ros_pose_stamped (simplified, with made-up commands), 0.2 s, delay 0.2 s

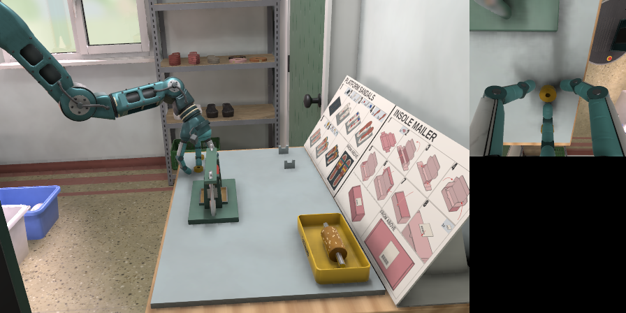R 529 168 928, 0 0 -100, -89 46 0, 49, tips 0 -33 152, 28 16 152, -28 16 153. Base. Camera 656 -984 1413, -1 93 -37, 100 0 -4
pose: {position: {x: 0.5294, y: 0.1679, z: 0.9282}, orientation: {x: -0.520, y: 0.854, z: 0.000, w: 0.001}}
gripper: {position: 0.0485}
thumb: {thumb_x: 0.0000, thumb_y: -0.0325, thumb_z: 0.1524}
index: {index_x: 0.0285, index_y: 0.0164, index_z: 0.1525}
middle: {middle_x: -0.0280, middle_y: 0.0162, middle_z: 0.1529}
base: {forward: 0.0000, left: 0.0000, turn_left: 0.000}

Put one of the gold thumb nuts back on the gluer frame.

pose: {position: {x: 0.5296, y: 0.1678, z: 0.9288}, orientation: {x: -0.520, y: 0.854, z: -0.001, w: 0.001}}
gripper: {position: 0.0379}
thumb: {thumb_x: 0.0000, thumb_y: -0.0275, thumb_z: 0.1524}
index: {index_x: 0.0245, index_y: 0.0134, index_z: 0.1525}
middle: {middle_x: -0.0230, middle_y: 0.0132, middle_z: 0.1529}
base: {forward: 0.0002, left: 0.0000, turn_left: 0.000}
